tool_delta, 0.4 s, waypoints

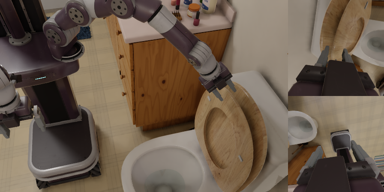R -357 657 410, 0 100 0, -97 0 -24, 94. L 303 701 598, 59 81 -1, -77 56 -31, 45. Camera 1604, 0 77 64, 100 -1 0

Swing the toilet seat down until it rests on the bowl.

R500500500 L499501531500500500500
